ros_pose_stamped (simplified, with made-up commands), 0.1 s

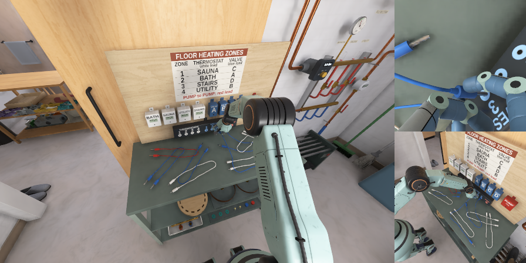R 660 -161 68, 36 0 -93, 93 -1 36, 21, tips 0 28 100, 14 5 134, -12 4 134. Base. Camera 53 186 685, 72 -21 -66, -28 -96 0
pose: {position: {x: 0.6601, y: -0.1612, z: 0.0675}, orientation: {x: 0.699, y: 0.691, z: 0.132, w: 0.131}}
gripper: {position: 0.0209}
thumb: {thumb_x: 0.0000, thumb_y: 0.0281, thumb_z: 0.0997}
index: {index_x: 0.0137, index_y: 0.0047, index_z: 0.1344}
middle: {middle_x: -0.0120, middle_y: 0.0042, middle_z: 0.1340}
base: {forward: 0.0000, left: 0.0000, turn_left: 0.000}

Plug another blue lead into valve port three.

pose: {position: {x: 0.6633, y: -0.1610, z: 0.0466}, orientation: {x: 0.697, y: 0.691, z: 0.135, w: 0.134}}
gripper: {position: 0.0060}
thumb: {thumb_x: 0.0000, thumb_y: 0.0280, thumb_z: 0.1002}
index: {index_x: 0.0053, index_y: 0.0033, index_z: 0.1302}
middle: {middle_x: -0.0038, middle_y: 0.0029, middle_z: 0.1299}
